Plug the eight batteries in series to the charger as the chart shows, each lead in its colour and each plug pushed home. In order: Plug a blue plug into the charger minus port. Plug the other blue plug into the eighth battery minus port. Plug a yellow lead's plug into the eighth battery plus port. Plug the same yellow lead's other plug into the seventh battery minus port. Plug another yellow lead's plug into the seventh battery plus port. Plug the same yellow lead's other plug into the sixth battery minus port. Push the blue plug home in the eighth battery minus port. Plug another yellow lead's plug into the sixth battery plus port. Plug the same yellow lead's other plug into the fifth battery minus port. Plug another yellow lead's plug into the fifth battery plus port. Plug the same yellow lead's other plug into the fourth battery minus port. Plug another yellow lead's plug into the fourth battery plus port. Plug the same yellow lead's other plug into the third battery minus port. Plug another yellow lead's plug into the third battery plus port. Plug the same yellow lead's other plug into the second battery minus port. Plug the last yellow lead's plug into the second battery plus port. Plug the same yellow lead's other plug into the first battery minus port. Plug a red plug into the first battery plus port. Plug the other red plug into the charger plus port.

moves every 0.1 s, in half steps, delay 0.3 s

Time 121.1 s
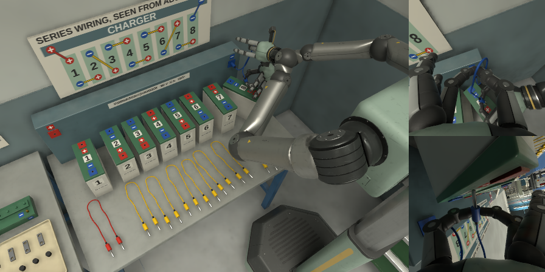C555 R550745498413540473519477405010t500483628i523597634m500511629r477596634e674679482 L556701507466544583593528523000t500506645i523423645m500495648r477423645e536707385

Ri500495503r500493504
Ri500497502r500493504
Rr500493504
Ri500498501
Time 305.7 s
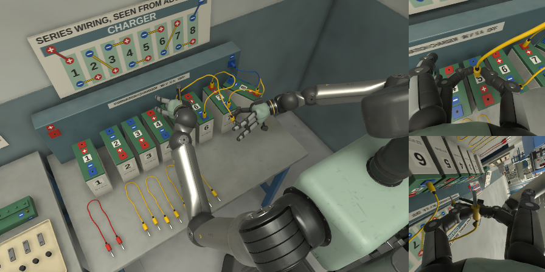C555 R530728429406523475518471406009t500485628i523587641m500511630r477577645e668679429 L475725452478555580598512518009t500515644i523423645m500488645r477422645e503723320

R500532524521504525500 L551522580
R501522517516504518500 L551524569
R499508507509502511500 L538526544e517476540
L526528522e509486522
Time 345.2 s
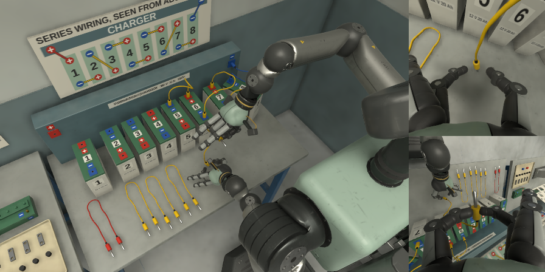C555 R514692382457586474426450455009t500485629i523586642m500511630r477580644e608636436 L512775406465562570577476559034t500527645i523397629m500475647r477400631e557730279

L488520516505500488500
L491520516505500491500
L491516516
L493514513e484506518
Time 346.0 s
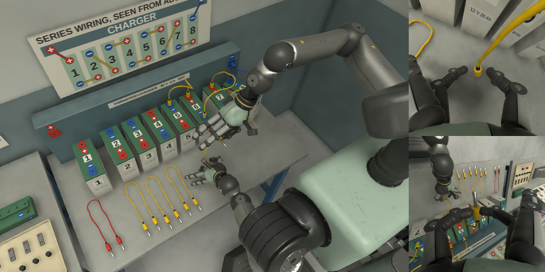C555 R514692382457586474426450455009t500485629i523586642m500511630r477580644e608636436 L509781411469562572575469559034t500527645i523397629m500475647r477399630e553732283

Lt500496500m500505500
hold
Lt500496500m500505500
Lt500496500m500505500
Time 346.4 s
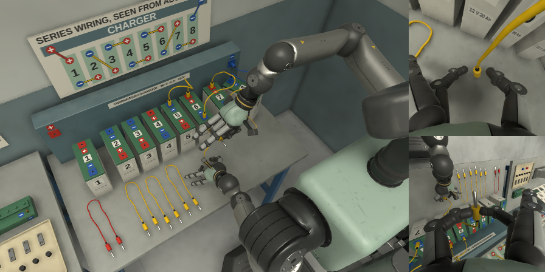C555 R514692382457586474426450455009t500485629i523586642m500511630r477580644e608636436 L509781411469562572575469559033t500527645i523397629m500476647r477397629e553732284

Lt500496500m500505500
Lt500496500m500505500
Lt500496500m500505500
Lt500496500m500505500
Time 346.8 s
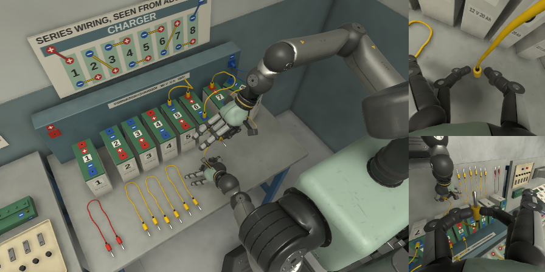C555 R514692382457586474426450455009t500485629i523586642m500511630r477580644e608636436 L509781411469562572575469559023t500522645i523397629m500482647r477397629e553732284

Lt500496500m500505500
Lt500499500m500502500
Lt500493497i500502502m500513494r500502502
Lt500485494i500506505m500525487r500505504
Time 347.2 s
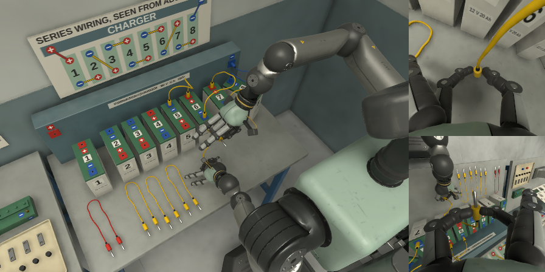C555 R514692382457586474426450455009t500485629i523586642m500511630r477580644e608636436 L509781411469562572575469559014t500518645i523397629m500487647r477398629e553732284

Lt500478490m500533480r500506505
Lt500479490i500506505r500506505
Lt500478489i500506505r500506505
Li500506505r500506505
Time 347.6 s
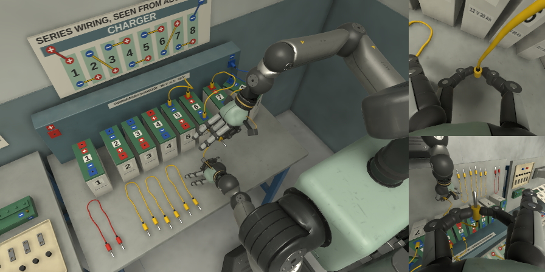C555 R514692382457586474426450455009t500485629i523586642m500511630r477580644e608636436 L509781411469562572575469559010t500517644i523400632m500489646r477398630e553732284

Lt500479490i500507505r500506505
Lr500506505
hold
Li500503502r500507505
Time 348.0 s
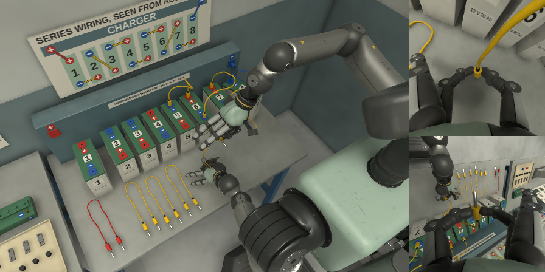C555 R514692382457586474426450455009t500485629i523586642m500511630r477580644e608636436 L509781411468562572575470559009t500516644i523407637m500489646r477400631e553732284

Li500503502r500508506
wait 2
R502510510505496507500 L501478501
R504522520509492517500 L499454499
R507532528514490526500 L483434495502506504500t500481492m500529484r500507504
R510538534517488532500 L467424489499510510500t500487495i500501500m500520490r500507504
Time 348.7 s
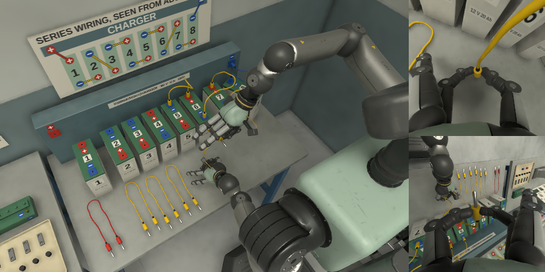C555 R514692382457586474426450455009t500485629i523586642m500511630r477580644e608636436 L509781411468562572575470559009t500516644i523414642m500489646r477403634e553732284

R508542535520488532500 L448416482498516514500t500491497m500515494r500507504e448506479
R507542537521488530500 L435414478499520518500i500501500r500507504
R506542535521488530500 L427414476499520521500t500489496i500503501m500517493r500507504
R506542535522488532500 L428412474498520520500t500490496i500504502m500515493
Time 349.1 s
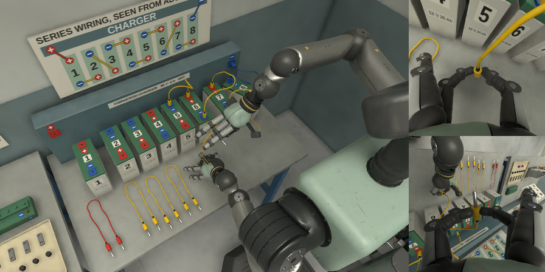C555 R514699388444580478439443445009t500485628i523586642m500511630r477580644e618644439 L505769410469561573578472556010t500516644i523414642m500489646r477412640e551732282

R506542535524490533500 L430410479498522520500i500505502
R507544537525492532500 L429410486498522523500t500489496i500505502m500517492
R507544537527492530500e566556485 L431416507498522523500t500487494m500520490
R506544535527494530500 L438420535498522523500t500485493m500523488
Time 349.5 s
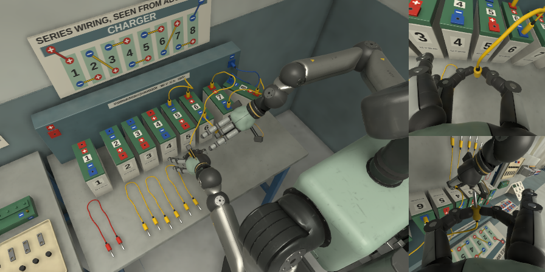C555 R515708396429569484458441432009t500485628i523586642m500511630r477580644e633657440 L490751405472558576588485545011t500517644i523417643m500489646r477419644e537733277

R504544537527494530500 L453432566498520523500t500487495m500520491
R506544538528496529500 L475448586499518521500t500489496i500501501m500518492r500501500e428486583
R509544538531498529500 L509476596t500491497m500515494e459488574
R507542537531498529500 L539500593t500488495m500519491e487492561
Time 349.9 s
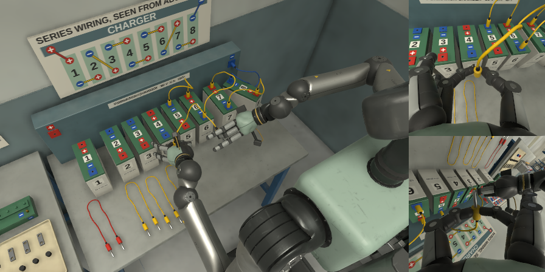C555 R516717405416553492474447419009t500485629i523586642m500511630r477580644e648670437 L475732407474554580595501530010t500516644i523422645m500489646r477420645e519732284

R506540535531500529500 L556514587t500486494m500522489r500501500e498494552
R506542535531502529500 L555520576501500501500t500483493m500525487
R504542534532502527500 L544526552t500481492m500528485
R503544535534504526500 L531530529t500479490m500531482
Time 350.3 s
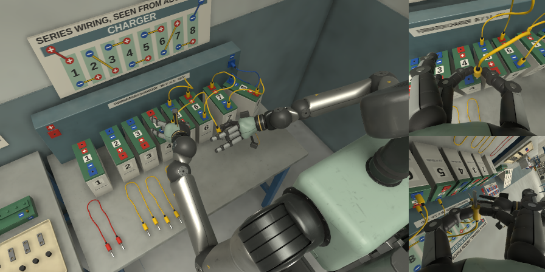C555 R516726414407536499486462409009t500485629i523586642m500511630r477580644e656681432 L475727427476552582597511522010t500517644i523422645m500489646r477422645e510730300

R501542534532506524500 L516520509t500481491m500529484
R503538532528506523500 L506506500t500487495i500501500m500521490r500501501
R502530524523506519500 Lt500491497m500515494
R502522515518506513500 Lm500515493r500501500
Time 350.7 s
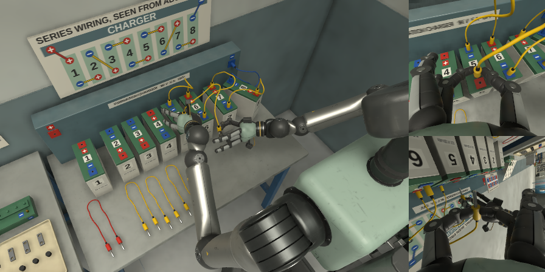C555 R517736422402517507490482402009t500485629i523586642m500511630r477580644e656691426 L485732440476552582597511522010t500516644i523423646m500489646r477423645e509729306

R500510508510504507500 Li500499500
R500502503 Lr500499499
hold
hold
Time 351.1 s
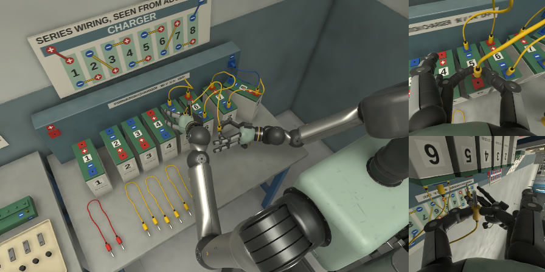C555 R518743428401500513487499401009t500485629i523586642m500511630r477580644e652700421 L485733440476552582597511522011t500516645i523424646m500488647r477424646e510729306

hold
hold
L500498497
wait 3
L504512496499498499500
L507526493496496499500
L505528494
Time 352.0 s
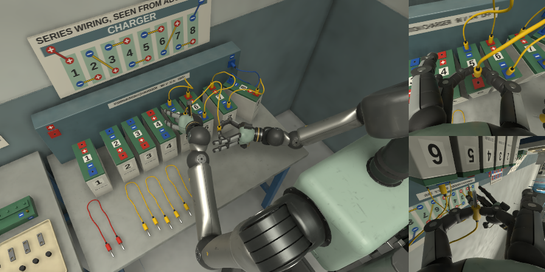C555 R518743429401500514486500401009t500485629i523586642m500511630r477580644e652701421 L485733440476552582597511522011t500517645i523423646m500488646r477423645e510729306

L503524497500498500500
L500524497e493498496
L497526497
L497530497499500501500
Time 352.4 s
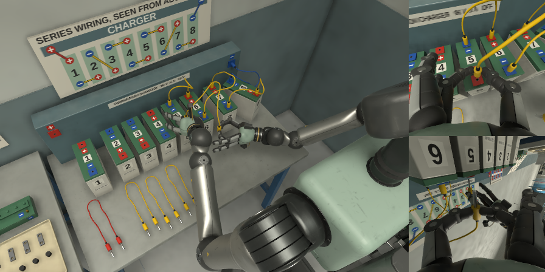C555 R518743429401500514486500401009t500485629i523586642m500511630r477580644e652701421 L486738439475554580597511523011t500517645i523423646m500488646r477423645e510729305

L496534496t500489495i500499499m500517492
L497538497499500501500t500487494m500520490
L498536496t500485493i500500499m500524488
L498530496t500483493m500527486
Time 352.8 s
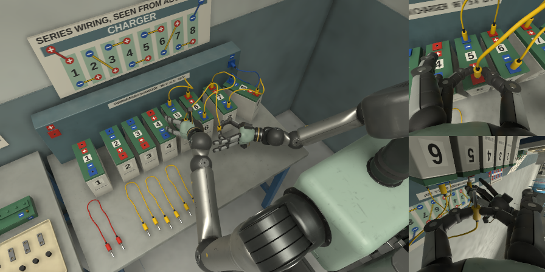C555 R518743429401500514486500401009t500485629i523586642m500511630r477580644e652700421 L486743439474553581596511524011t500516645i523423646m500488646r477423645e510729304

Lt500482492m500530484
Lt500480490m500533481
hold
Lt500485493m500526487
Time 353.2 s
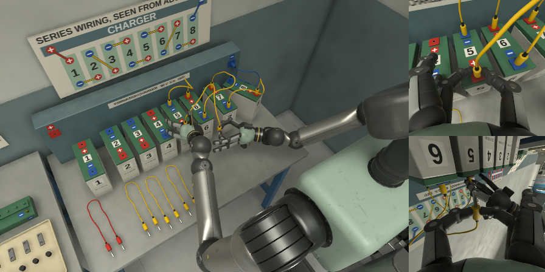C555 R518743429401500514486500401009t500485629i523586642m500511630r477580644e652701421 L485747439474552581596512524010t500515644i523423645m500488646r477422645e510729303

L500508497t500495498m500509496
L500502497t500501500m500500501
L500502497m500499500
L501500496t500501500
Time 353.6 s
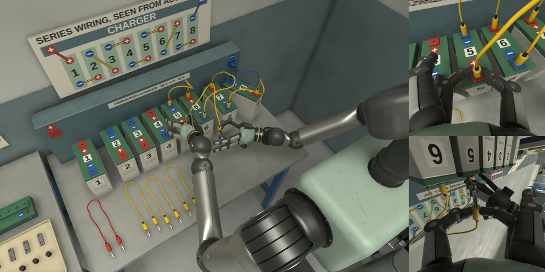C555 R518743429401500514486500401009t500485629i523586642m500511630r477580644e652701421 L486747439473552581596512524010t500515643i523423645m500488646r477422645e510729303

L505490483t500501500m500500499
R498498496 L509482470t500502500i500497499m500499499r500497499
R487498488 L516474463t500505500i500494497m500494499r500494497
R475498480e473506500 L521470460499502499500t500505501i500488493m500493500r500487493e497502470
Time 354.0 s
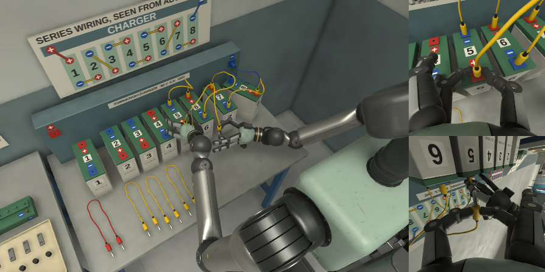C555 R518743429401500514486500401009t500485629i523586642m500511630r477580644e652701421 L486747439474554580596512524014t500517644i523423645m500485647r477422645e510729303

R470498480 L535470459496510496500i500486492r500486492
R474498484 L549470458494520495500i500483490r500487492
R485500489 L565468454491526492500i500487492r500489492
L572466449490528490500i500491493r500491493e508502500
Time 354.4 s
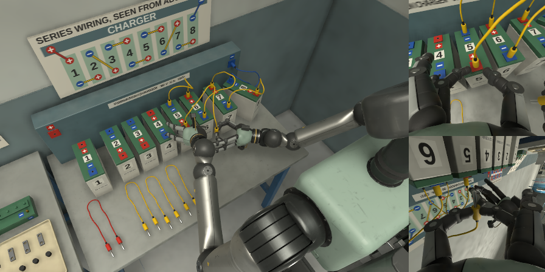C555 R514743426401500514486500401009t500485629i523586642m500511630r477580644e650701421 L490742431475555580597511522022t500521644i523415641m500481646r477414641e510730297

L569468452491526492500r500493494e493498513
L561472455491524492500i500498498e495498528
L547480467493520493500
L533486476494514495500i500497498
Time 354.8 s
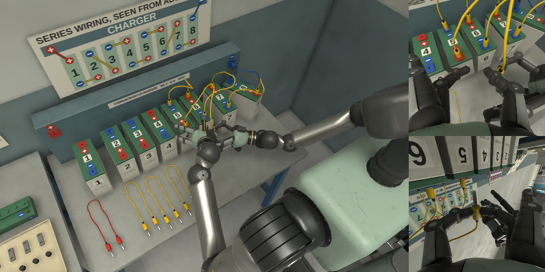C555 R512743425401500514486500401009t500485629i523586642m500511630r477580644e647702420 L503735421493560580600507504025t500522645i523400632m500479646r477401632e514731293

L521492486496508496500i500496496
Lr500499500
Li500498498
hold
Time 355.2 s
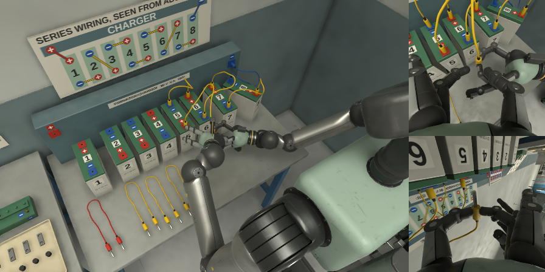C555 R511743425401500514486500401009t500485629i523586642m500511630r477580644e647702420 L512731414504563578600503492025t500522645i523400632m500479646r477398629e513731297

L500500500
L500506508
L501514520500502497500
L500520527498502496500
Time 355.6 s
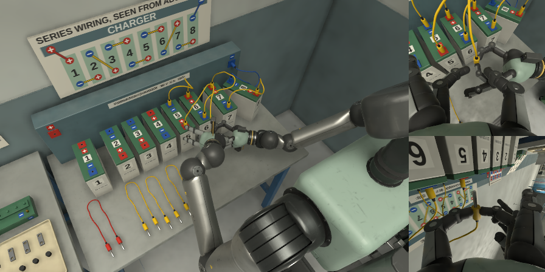C555 R511743425401500514486500401009t500485629i523586642m500511630r477580644e647702420 L513731414505563577600503491025t500522645i523397629m500479646r477397629e512730298

L500522530497500497500
L501518525
L501514520
L502514515
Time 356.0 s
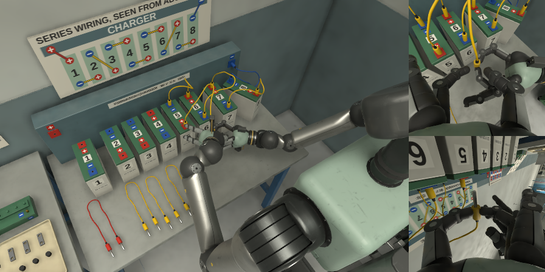C555 R511743425401500514486500401009t500485629i523586642m500511630r477580644e647702420 L512734419507564576600501490025t500522645i523397629m500479646r477397629e513730300

L502514515
hold
L501500501
L501498499
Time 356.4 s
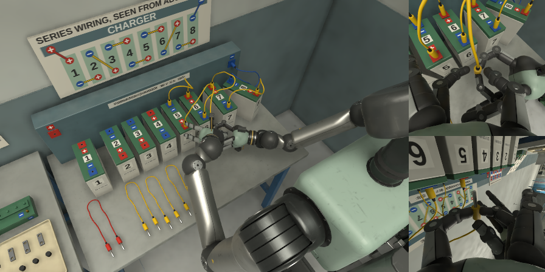C555 R511743425401500514486500401009t500485629i523586642m500511630r477580644e647702420 L513738424507565576600500491025t500522645i523397629m500479646r477397629e514731302

Lt500499500m500501500
Lt500496500m500504500
hold
Lt500496500m500504500
Lt500496500m500504500
Lt500496500m500504500
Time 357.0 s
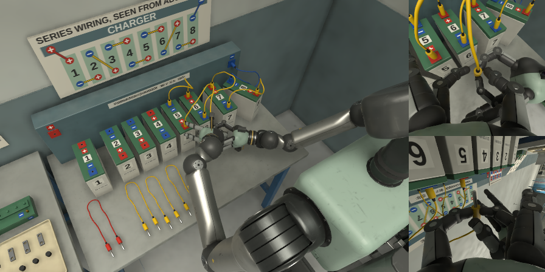C555 R511743425401500514486500401009t500485629i523586642m500511630r477580644e647702420 L513739425507565576600500491024t500521645i523397629m500480646r477397629e514731303

Lt500501500m500504500
Lm500504500
Lm500504500
Lt500496499m500505498
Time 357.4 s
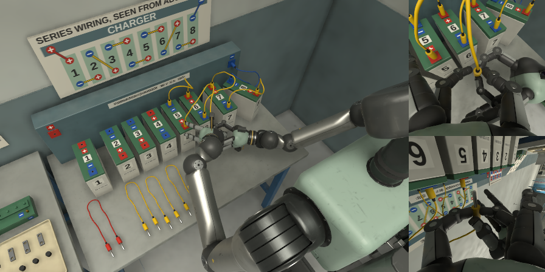C555 R511743425401500514486500401009t500485629i523586642m500511630r477580644e647702420 L513739425507565576600500491015t500518645i523397629m500485646r477397629e514731303

Lt500486495i500505504m500517492r500503502
Lt500478491i500506505m500528484r500506505
Lt500477489i500506505m500531481r500506505
Li500506505r500506505
Li500506505r500506505
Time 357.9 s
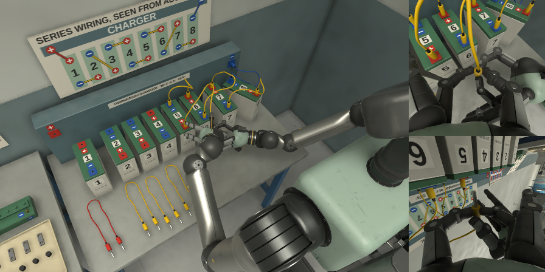C555 R512743425401500514486500401009t500485629i523586642m500511630r477580644e647702420 L513739425507565576600500491012t500518645i523398630m500489646r477398630e514731303

R501498499 Li500507505r500507505
Lt500479490i500507504r500507505
Li500507504r500506504
Li500507504r500506503
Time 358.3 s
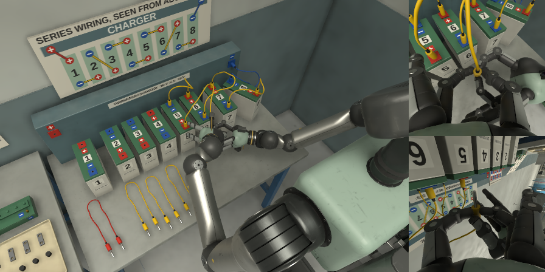C555 R511743425401500514486500401009t500485629i523586642m500511631r477580644e647702420 L513739425507565576600500491009t500516644i523405636m500489646r477405635e514731303

Li500507504
Li500507504r500504502
Rt500506496i500501499m500488493r500499500 Lr500505503
Rt500502499i500501500m500495498 Li500504502m500531482r500506503
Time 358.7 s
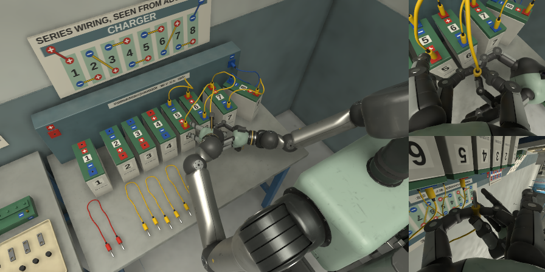C555 R511743425401500514486500401009t500485629i523586642m500511631r477580644e647702420 L513739425507565576600500491009t500516644i523414641m500489646r477413641e514731303

Rt500499500m500500501r500501500
Rm500501500r500501500 Lt500483493m500525487
Rt500499500i500499501 Lt500490496i500502501m500516493r500503501
Rt500499500m500501499 Lt500491497m500514494
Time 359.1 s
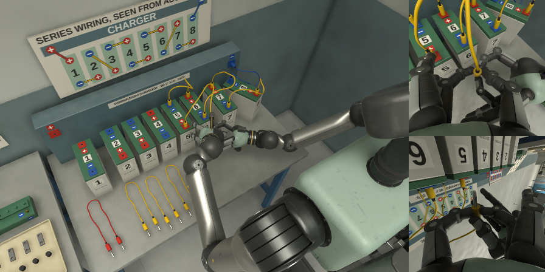C555 R511743425401500514486500401009t500485629i523587641m500512631r477579645e647702420 L513739425507565576600500491009t500516644i523420645m500489646r477418644e514731303

Rt500497500m500502499 Li500501500
Rt500492501i500504497m500507499r500506497
Rt500492500i500506496m500509499r500512493
Rt500495500i500512491m500507500r500516490
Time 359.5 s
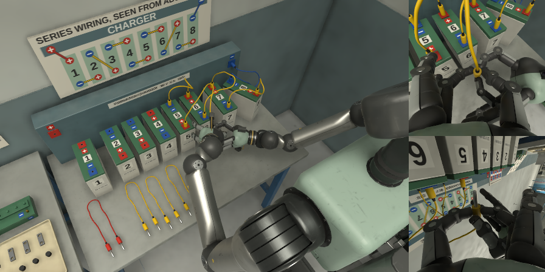C555 R512743425401500514486500401012t500484629i523587641m500514631r477580644e647702420 L513739425507565576600500491010t500516644i523422646m500488646r477423645e514731303

Rr500513490
Ri500507495m500501500r500511491
Ri500504497
Ri500504497r500505496
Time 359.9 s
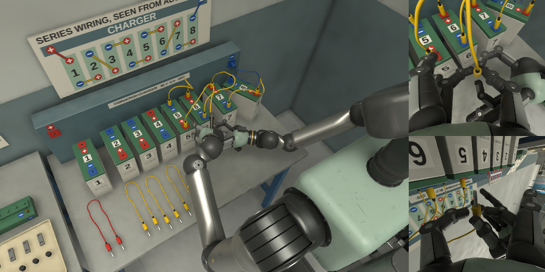C555 R512743425401500514486500401026t500477629i523591639m500521630r477590639e647702420 L513739425507565576600500491010t500516645i523423645m500488646r477423645e514731303

Ri500505496r500503498
Ri500504496
R503498497i500504496
R520498496
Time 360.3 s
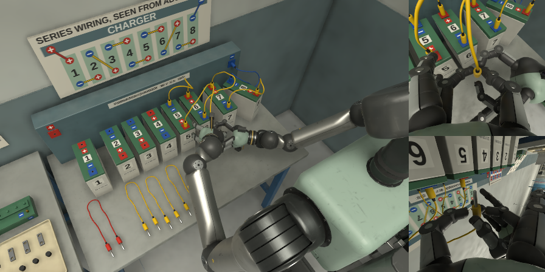C555 R511743425401500514486500401028t500476629i523598634m500522630r477601631e647702420 L513739425507565576600500491010t500516645i523423645m500488646r477423645e514731303

R542498493
R560498491
R569494490499500499500t500501500m500499500 L501496499
R564484496488498489500t500502500i500499501m500498500 L490484499
